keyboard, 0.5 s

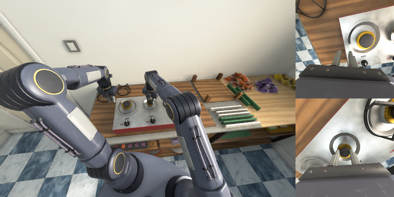R 22 576 484, 0 100 0, 87 0 -49, 32. L -249 521 442, 0 100 -1, 99 0 -16, 24. Base. Head 19 48. Camera 1546, 0 75 66, 100 0 0

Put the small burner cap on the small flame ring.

R> f1 z14 L> d1 x4
